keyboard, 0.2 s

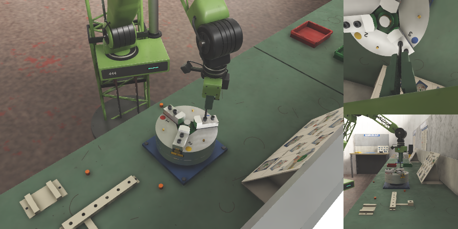R 128 649 659, 0 100 0, 15 0 99, 5. Base. Camera 838, 2 72 70, 100 -2 0

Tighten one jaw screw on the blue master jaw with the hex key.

> a1 s1 e17 x5
